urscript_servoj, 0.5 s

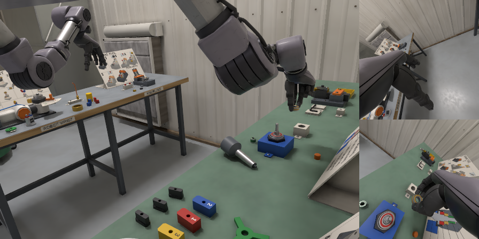R joints 8 32 79 19 -53 21, 511 -541 148, 0 0 -100, 92 -38 0, 23, tips 15 27 124, 22 65 125, 5 65 125, -12 43 56, -28 40 51. L joints 22 -5 102 -5 -87 -1, 574 244 294, 0 0 -100, -100 0 0, 96, tips 15 12 123, 26 -105 124, 5 -106 125, -16 -106 122, -40 -102 103. Torso joints 645. Base. Camera -405 -444 455, 88 30 -36, 29 -95 -8
servoj([0.1372, 0.5601, 1.3788, 0.3324, -0.9303, 0.3668]) # right
rq_move(194) # right
set_thumb([0.015, 0.027, 0.124]) # right
set_index([0.022, 0.065, 0.125]) # right
set_middle([0.005, 0.065, 0.125]) # right
set_ring([-0.012, 0.043, 0.056]) # right
set_little([-0.028, 0.040, 0.051]) # right
servoj([0.3869, -0.0844, 1.7798, -0.0818, -1.5201, -0.0172]) # left
rq_move(0) # left
set_thumb([0.015, 0.012, 0.123]) # left
set_index([0.026, -0.105, 0.124]) # left
set_middle([0.005, -0.106, 0.125]) # left
set_ring([-0.016, -0.106, 0.122]) # left
set_little([-0.040, -0.102, 0.103]) # left
set_torso([0.645])
set_base([0.000, 0.000, 0.0000])

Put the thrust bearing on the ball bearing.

servoj([-0.0097, 0.4927, 1.5309, 0.1974, -0.9412, 0.5093]) # right
rq_move(234) # right
set_thumb([0.019, 0.062, 0.109]) # right
set_index([0.021, 0.047, 0.119]) # right
set_middle([0.005, 0.046, 0.116]) # right
set_ring([-0.012, 0.042, 0.056]) # right
set_little([-0.027, 0.040, 0.051]) # right
servoj([0.3876, -0.0855, 1.7790, -0.0826, -1.5197, -0.0172]) # left
set_base([0.000, 0.000, 0.0002])
